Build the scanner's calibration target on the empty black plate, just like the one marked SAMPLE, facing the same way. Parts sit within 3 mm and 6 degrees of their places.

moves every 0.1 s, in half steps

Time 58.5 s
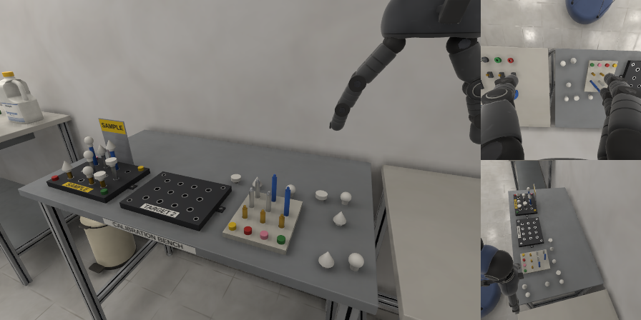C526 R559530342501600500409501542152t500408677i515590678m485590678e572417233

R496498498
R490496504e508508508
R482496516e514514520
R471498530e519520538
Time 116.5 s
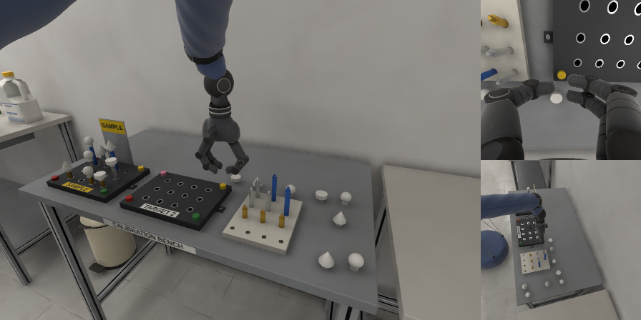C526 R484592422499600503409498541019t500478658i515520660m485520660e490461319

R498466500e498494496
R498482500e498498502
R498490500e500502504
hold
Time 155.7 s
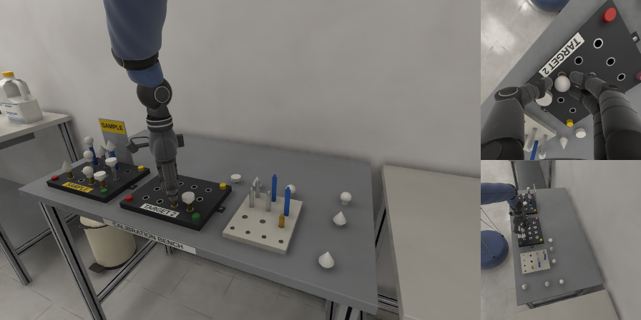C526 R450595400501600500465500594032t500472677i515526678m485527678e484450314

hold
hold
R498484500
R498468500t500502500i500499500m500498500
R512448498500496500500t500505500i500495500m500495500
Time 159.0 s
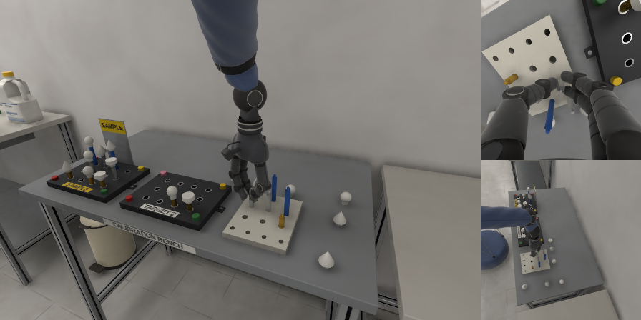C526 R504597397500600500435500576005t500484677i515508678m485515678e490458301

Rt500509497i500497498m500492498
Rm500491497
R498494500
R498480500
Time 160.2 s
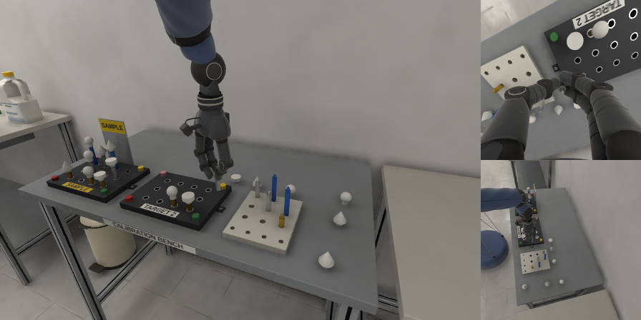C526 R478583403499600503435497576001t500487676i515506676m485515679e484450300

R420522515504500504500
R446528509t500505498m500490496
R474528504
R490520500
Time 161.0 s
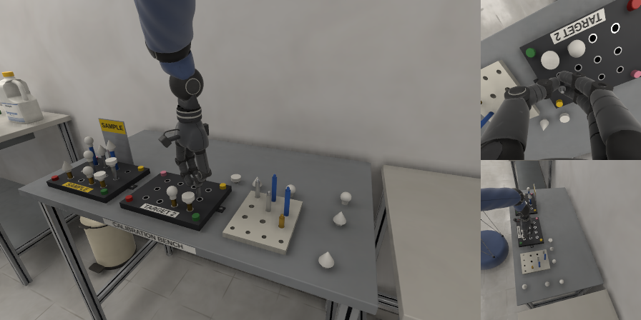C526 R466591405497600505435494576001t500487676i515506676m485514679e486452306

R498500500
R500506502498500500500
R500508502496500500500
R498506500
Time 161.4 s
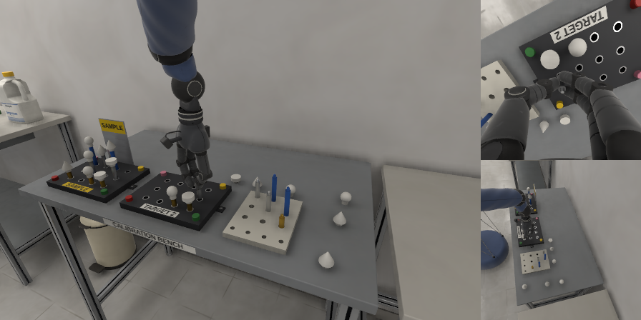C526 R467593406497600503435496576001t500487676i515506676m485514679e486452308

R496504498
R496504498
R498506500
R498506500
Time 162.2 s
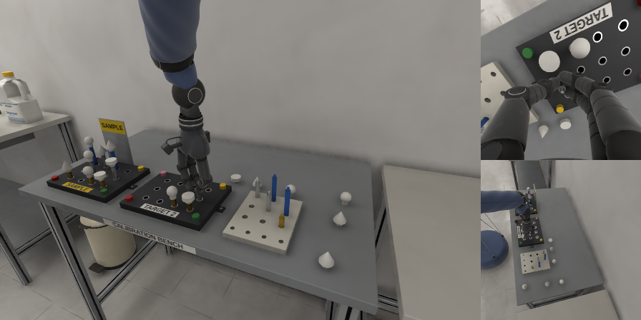C526 R467597406497600503435496576001t500487676i515506676m485514679e487454310

R498502500
hold
R496498498
hold
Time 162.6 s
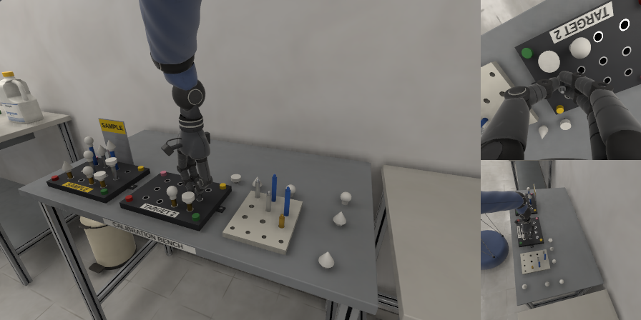C526 R467597406497600503435496576001t500487676i515506676m485514678e487454310

hold
Rt500503499m500494498
Rt500501500m500499500
Rt500499500i500502500m500501500
Rt500497500i500503500m500503500
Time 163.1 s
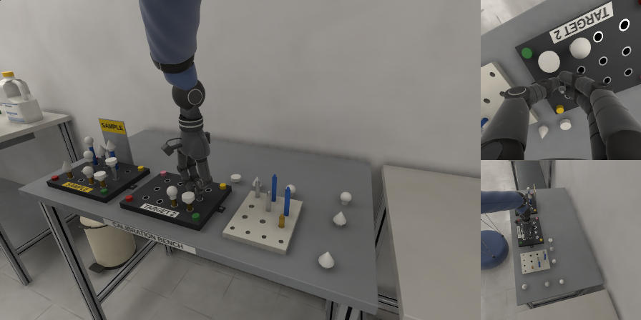C526 R467597406497600503435496576002t500486676i515506676m485516679e487454310

Rt500496499i500505500m500504499
Rt500494500i500509501m500505500
Ri500509501m500503499
Ri500508502m500501500
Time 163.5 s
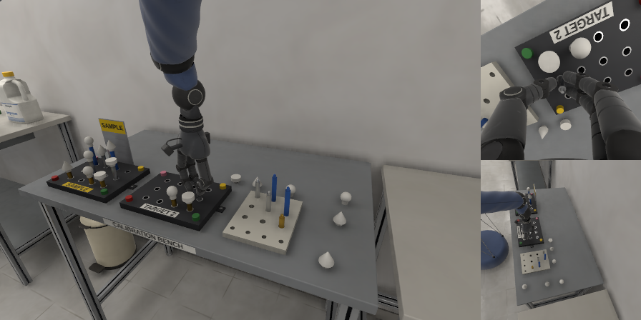C526 R467597406497600503435496576014t500480676i515514676m485520678e487454310

R498488500
R498472500i500503501
R504454496
R520436492500500498500
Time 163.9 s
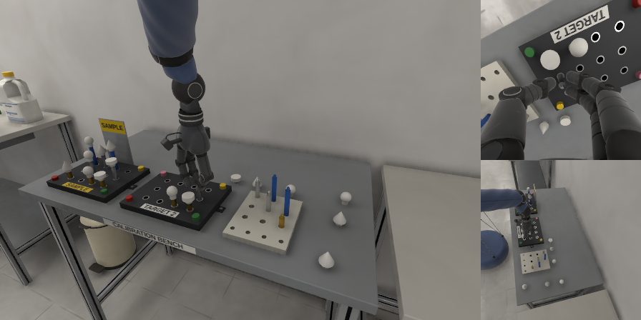C526 R467592405497600503435496576018t500479676i515519678m485520678e486452308

R544434487498500498500
R572452481
R592472478498500498500
R600486474
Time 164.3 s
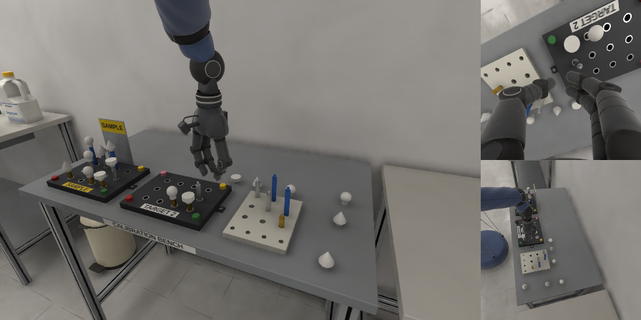C526 R482582401498600503435496576018t500479676i515519678m485520678e484450298

R600492474496500498500
R599498472496500496500
R594504474
R586512475498500496500
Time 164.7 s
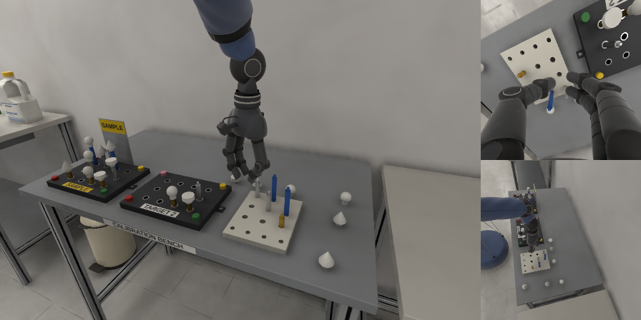C526 R504582395498600501435498576018t500479676i515519678m485520678e486453294

R570518479
R544522487498500496500
R520520492
R506514496
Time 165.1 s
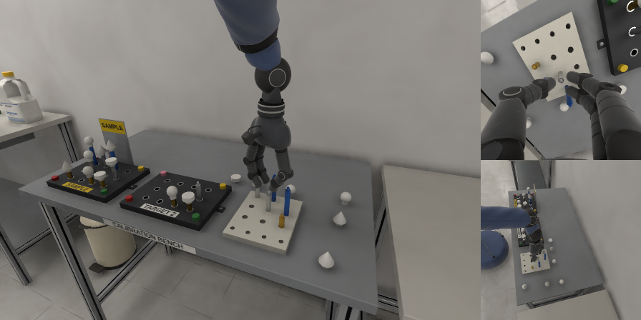C526 R516587392499600500435499576018t500479676i515519678m485520678e487455295

R500506498
hold
R496498500
hold
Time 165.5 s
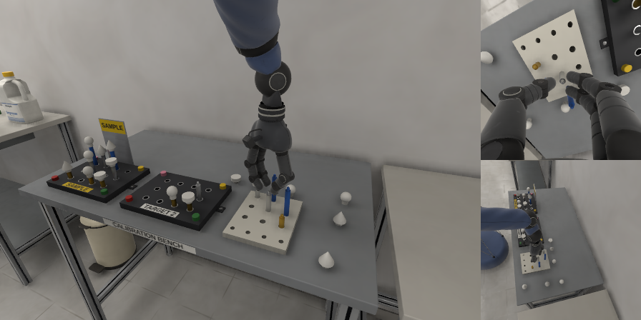C526 R516588392500600500435500576018t500479676i515519678m485520678e488456295

hold
R496514500
R494530500
R496536500
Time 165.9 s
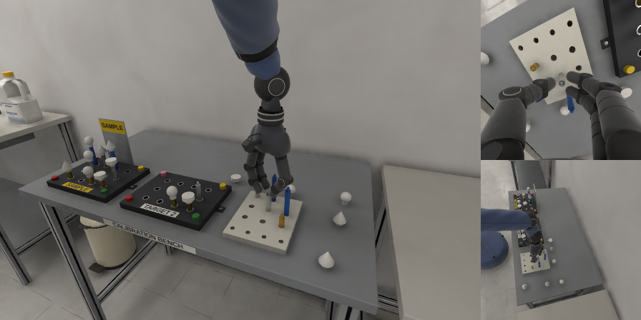C526 R516591392500600500435500576018t500479676i515519678m485520678e489457296

R498532498t500504500i500496500m500495500
R496520498m500494500
R496510500t500505500i500495500m500494500
Rt500505500i500495500m500494499
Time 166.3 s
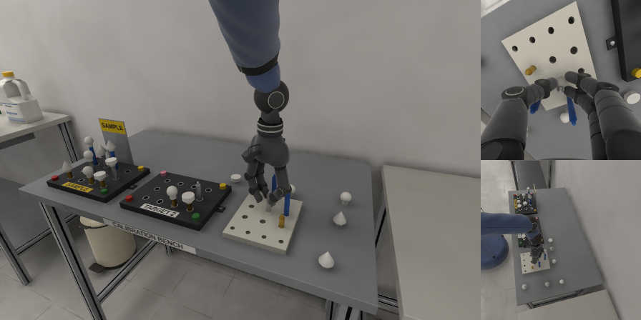C526 R516597392500600500435500576011t500483676i515516678m485516678e490460297

Ri500495500m500494499
Rt500499500i500495500m500499500
Ri500495500
Rt500502499i500500499m500498499
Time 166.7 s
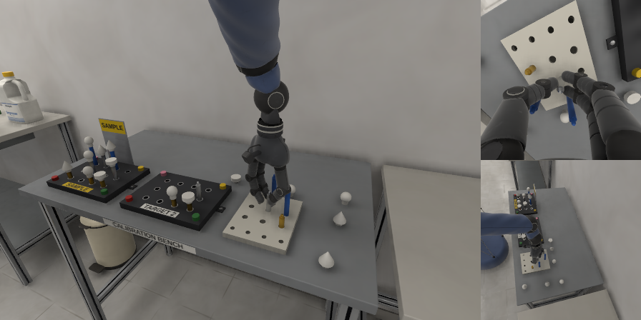C526 R516597393500600500435500576006t500483677i515510678m485514679e491460297

Rt500506498i500499499m500496498
Rt500509497i500498498m500494497
Rt500509497i500496499m500492497
R496494498
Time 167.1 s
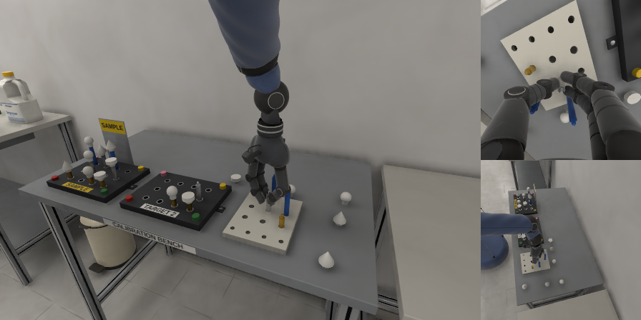C526 R516597393500600500435500576002t500487676i515507676m485515678e491460297

R496478498t500506498m500491497
R496458500
R488434502
R474418506
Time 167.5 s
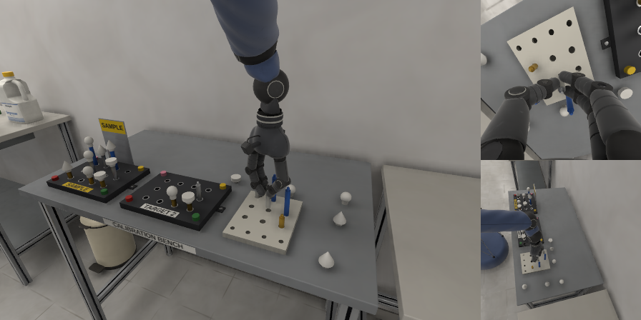C526 R515589393500600501435500576001t500487676i515506676m485515679e488456295

R450418515500500500500
R424432523500500502500
R410452526502500502500
R399468530
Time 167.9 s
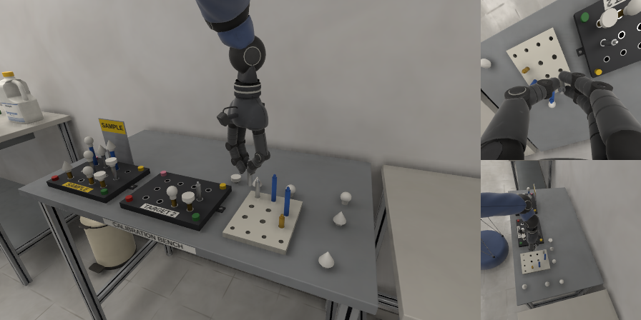C526 R503576396500600501435499576001t500487676i515505676m485515679e483449294

R395480530
R393488530502500502500
R393494530502500504500
R393498530
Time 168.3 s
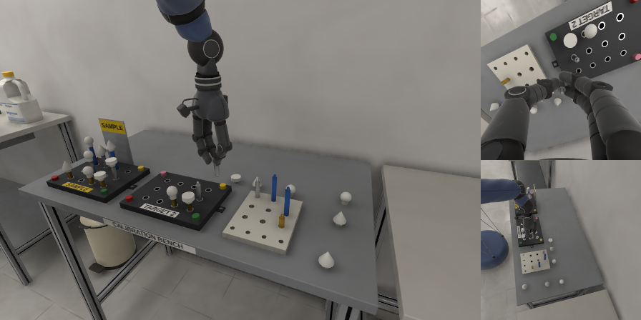C526 R478572404500600503435498576001t500487676i515505676m485515679e481445300

R393502530502500504500
R393508530
R397520528
R401532528504500502500
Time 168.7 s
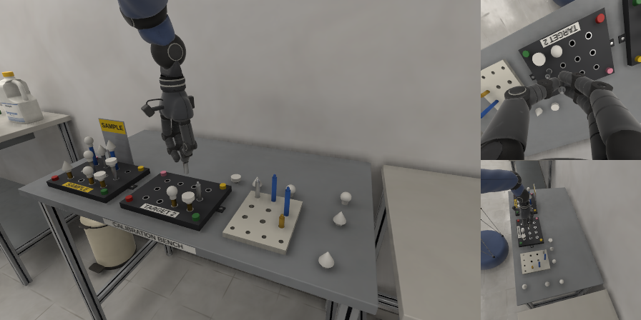C526 R455575411499600503435497576001t500487676i515505676m485515679e478441312

R422550523504500504500
R444562515
R468556507e533550533
R484540502e546564511
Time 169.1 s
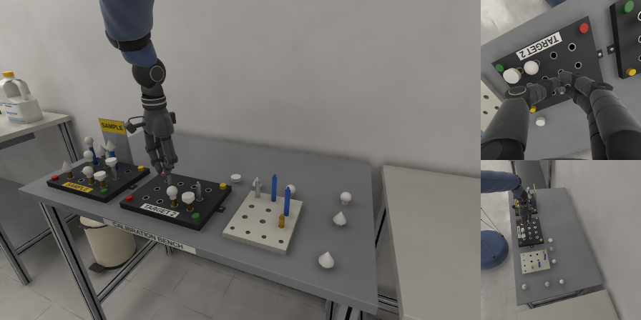C526 R443587415498600504435496576001t500487676i515505676m485515679e480446323

R494524498e534546499
R496512500
R496502500502500500500
hold
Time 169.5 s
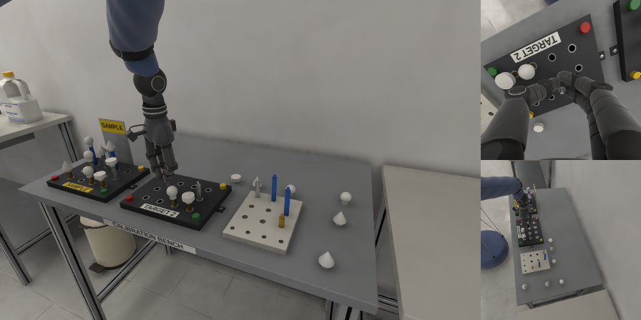C526 R442591415498600505435495576001t500487676i515505676m485515679e483451324

Rt500505498m500490496
hold
R498498500
hold
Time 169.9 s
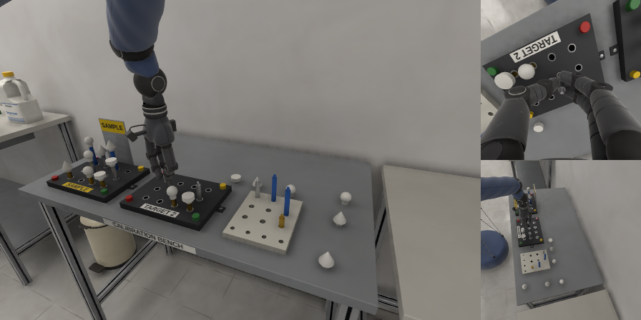C526 R442591415497600505435494576001t500487676i515505676m485515679e484451324

hold
hold
R498498500
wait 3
R496500500500500498500
R496504500498500496500
